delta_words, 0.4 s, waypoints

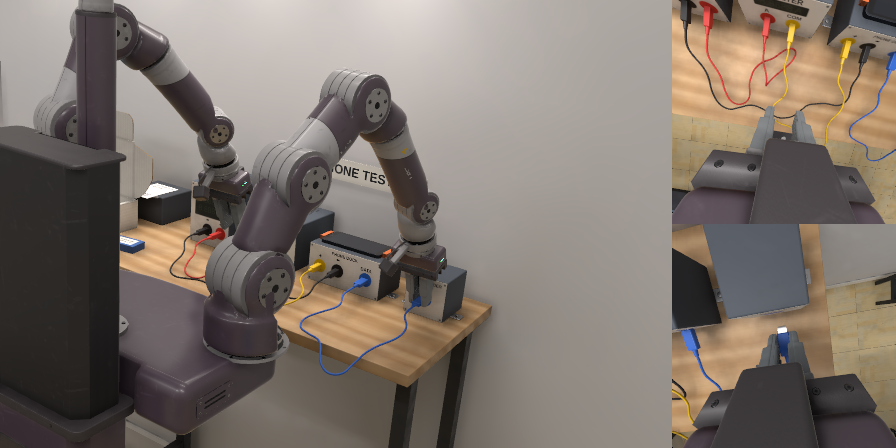R 222 594 1388, 18 94 29, 85 0 -53, 16. L -161 510 1484, 18 94 30, 86 0 -52, 28. Base. Camera 657, 3 31 95, 100 -9 0

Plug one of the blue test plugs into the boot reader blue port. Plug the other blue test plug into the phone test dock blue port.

R right 3 down 14 away 23 tipaway 0 close 16 L right 0 B500500500
